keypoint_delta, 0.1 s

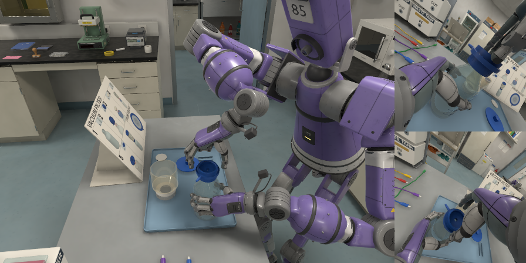R 29 504 584, 0 100 0, -99 0 10, 78, tips 15 0 124, 23 93 125, 6 93 125, -10 40 66. L 26 619 588, -54 34 77, 82 0 57, 77, tips 15 0 124, 21 -92 125, 4 -93 125, -13 -93 122. Base. Camera 712, 0 56 83, 100 0 0

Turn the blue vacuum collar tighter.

R500500501496500548502500450t500500500i500500500m500500500r500500500 L500500500487500491512500508t500467498i499518500m500510500r500505500 B500500500
